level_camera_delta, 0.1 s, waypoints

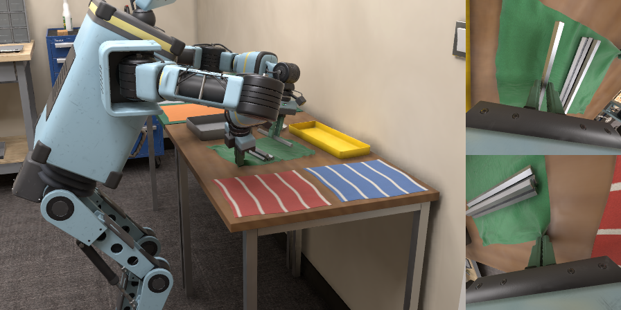R 12 580 1567, -2 93 38, 46 35 -82, 2. L 133 551 1748, -19 97 -11, -85 -22 -48, 14. Base. Camera 1381, 0 34 94, 100 1 0

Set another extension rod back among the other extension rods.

R500501501499500500498 L470500480491500518486 B500500500
